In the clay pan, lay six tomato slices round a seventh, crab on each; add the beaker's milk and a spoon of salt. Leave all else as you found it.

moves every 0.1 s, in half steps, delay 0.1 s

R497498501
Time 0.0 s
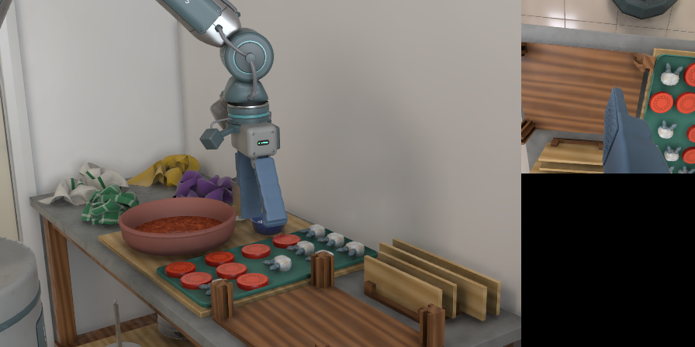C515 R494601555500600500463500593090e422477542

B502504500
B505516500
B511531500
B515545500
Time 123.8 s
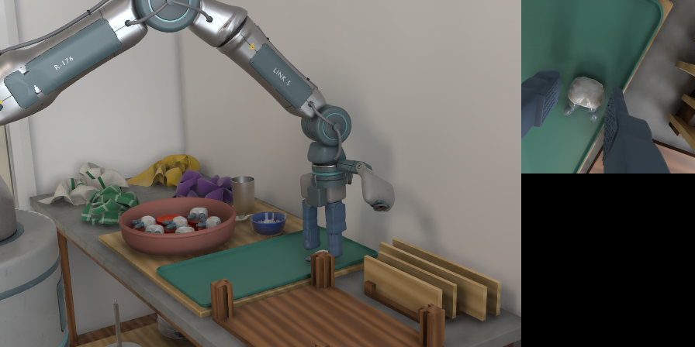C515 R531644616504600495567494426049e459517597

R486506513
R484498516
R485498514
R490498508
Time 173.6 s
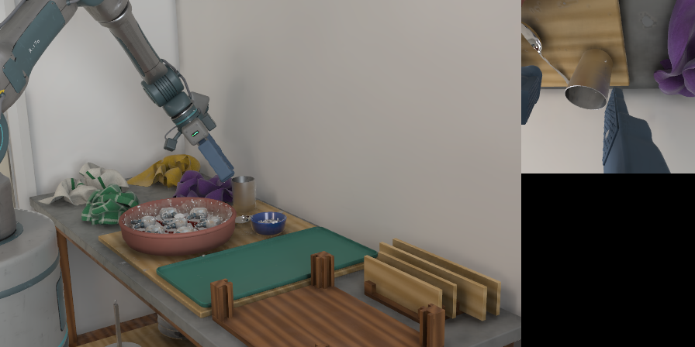C515 R475626713554584507488500599068e410509645

R447428467
R462448473
R480474486
hold
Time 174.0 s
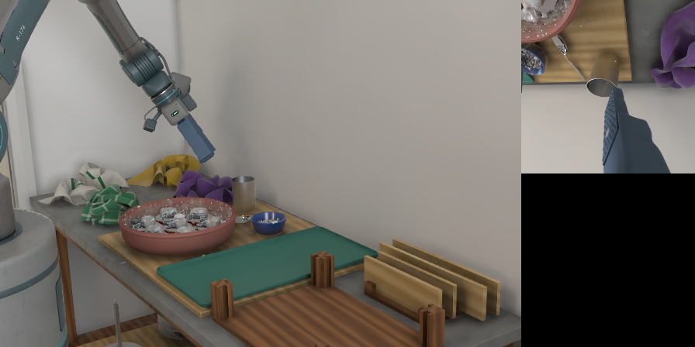C515 R465613707554584507488499599080e403497637

R499498497
hold
hold
hold
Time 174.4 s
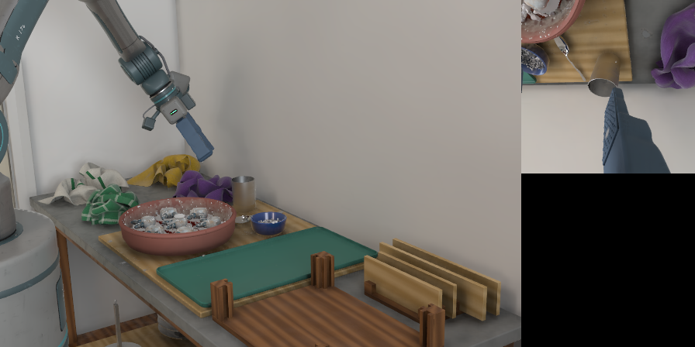C515 R465613707554584506489500599080e403496637

hold
hold
hold
hold
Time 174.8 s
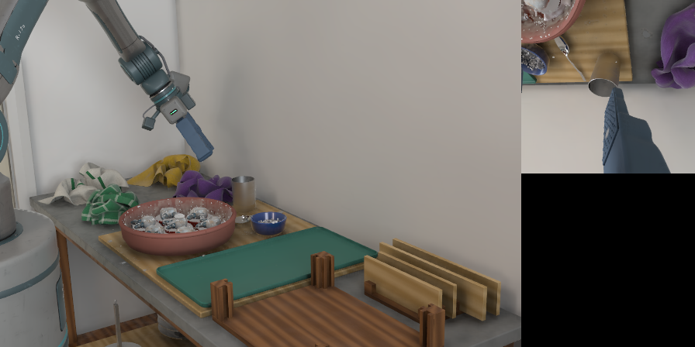C515 R465613707554584506489500599080e403496637

hold
hold
hold
hold
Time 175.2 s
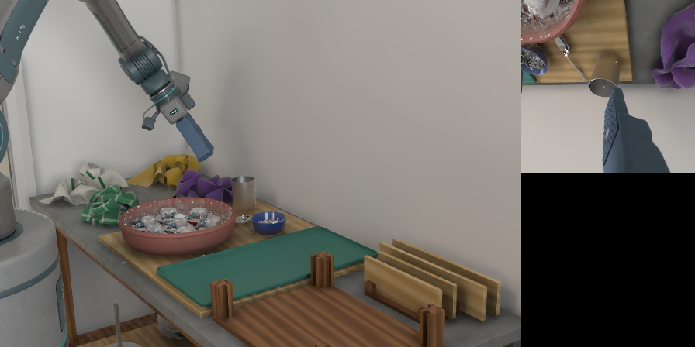C515 R465613707554584506489500599080e403496637

hold
hold
hold
hold
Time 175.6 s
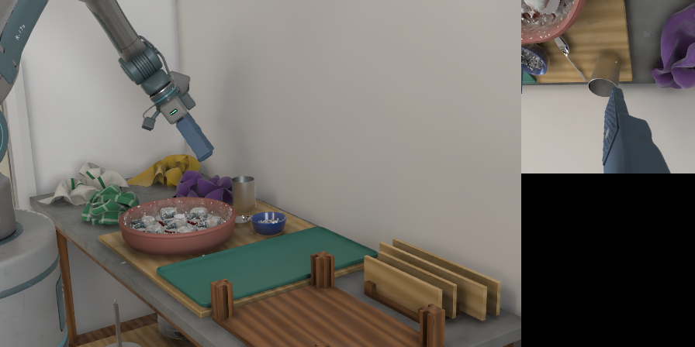C515 R465613707554584506489500599080e403496637

done
